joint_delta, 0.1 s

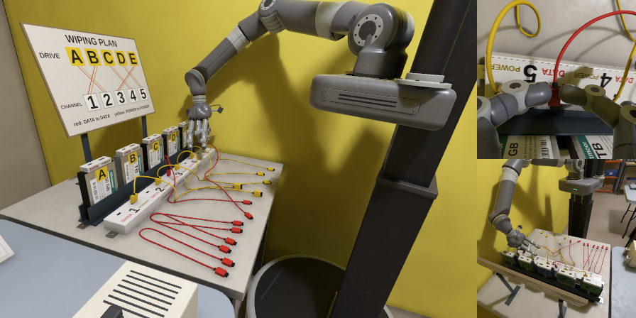R joints 19 74 31 71 -51 68 -118, 652 12 95, -24 7 -97, -42 89 17, 7, tips 0 -18 159, 30 95 176, 0 13 161, -30 95 176. Torso joints 864. Base. Camera -54 755 454, 52 -76 -39, -80 -59 8

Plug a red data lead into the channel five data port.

R456546459433473630409493t500513492i500500500m500480488r500501500 B500500500
